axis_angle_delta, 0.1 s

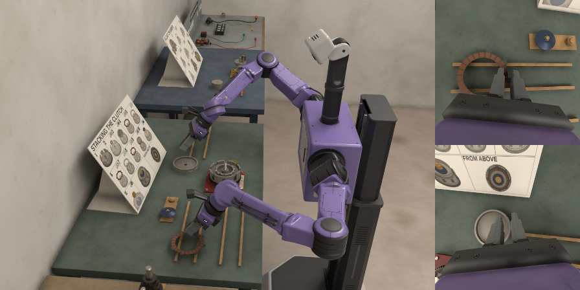R 601 -131 71, 60 14 -79, 24 -97 0, 19. L 508 334 40, 57 -10 -82, -18 -98 0, 18. Base. Camera 332 1481 1065, 7 -85 -52, -100 -8 1

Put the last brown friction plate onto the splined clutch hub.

right position: 0.0 0.0 0.0
left position: -1.2 -3.5 4.6; rotation: 0.00 0.00 -1.00 5.0; gripper: 0.9
base: 0.0 0.0 0.0
